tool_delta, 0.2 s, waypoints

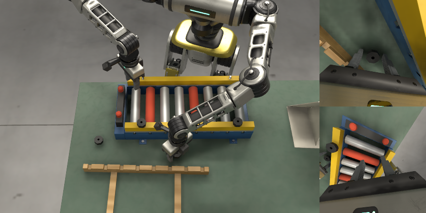R -113 1024 771, 0 100 0, -59 0 81, 45. L 53 1189 548, 0 100 0, 74 0 67, 56. Base. Camera 1204, -1 84 54, 100 1 0

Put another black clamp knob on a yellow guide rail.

R500500500 L500500500500500500445
